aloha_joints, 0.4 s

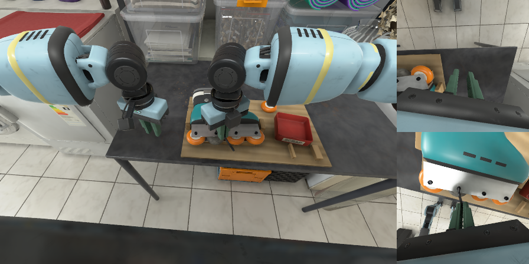R joints 129 18 -100 98 97 -86 -132, 481 -49 831, -4 -8 -100, 52 -86 4, 4. L joints 128 39 -98 111 92 -84 56, 480 161 831, -1 0 -100, 26 96 0, 20. Torso joints 318. Base. Camera 215 5 1208, 58 4 -81, 7 -100 0
[2.233, 0.689, -1.715, 1.936, 1.608, -1.463, 0.975, 0.19, 2.258, 0.311, -1.745, 1.707, 1.687, -1.505, -2.305, 0.04, 0.318, 0.000, 0.000, 0.000]

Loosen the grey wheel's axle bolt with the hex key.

[2.234, 0.688, -1.714, 1.937, 1.609, -1.464, 0.975, 0.19, 2.266, 0.306, -1.752, 1.703, 1.704, -1.504, -2.261, 0.00, 0.318, 0.000, 0.000, 0.000]
